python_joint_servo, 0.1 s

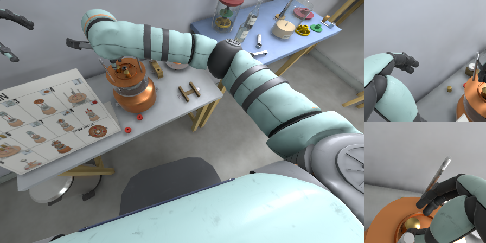R joints 89 19 -61 83 70 -103 133, 589 99 214, 10 32 -94, 96 -29 1, 29, tips 13 19 104, 20 60 105, 6 60 105. L joints 77 92 -54 104 125 -55 52, 552 264 337, -4 -57 -82, -100 7 0, 81, tips 13 24 94, 18 -103 95, 4 -104 97. Torso joints 186. Base. Head -16 56. Camera 160 -17 560, 37 -16 -92, -27 -96 6
right.servo_j([1.561, 0.327, -1.065, 1.446, 1.219, -1.798, 2.315])
right.gripper.move(0.029)
right.move_thumb(0.013, 0.019, 0.104)
right.move_index(0.020, 0.060, 0.105)
right.move_middle(0.006, 0.060, 0.105)
left.servo_j([1.350, 1.613, -0.937, 1.823, 2.185, -0.960, 0.916])
left.gripper.move(0.081)
left.move_thumb(0.013, 0.024, 0.094)
left.move_index(0.018, -0.103, 0.095)
left.move_middle(0.004, -0.104, 0.097)
torso.move(0.186)
base.move(0.000, 0.000, 0.000)
head.move(-0.279, 0.972)

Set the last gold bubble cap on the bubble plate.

right.servo_j([1.564, 0.402, -1.015, 1.467, 1.253, -1.761, 2.220])
right.gripper.move(0.034)
right.move_thumb(0.013, 0.016, 0.104)
right.move_index(0.020, 0.063, 0.105)
right.move_middle(0.006, 0.063, 0.105)
left.servo_j([1.352, 1.611, -0.938, 1.823, 2.182, -0.961, 0.919])
left.move_thumb(0.013, 0.025, 0.094)
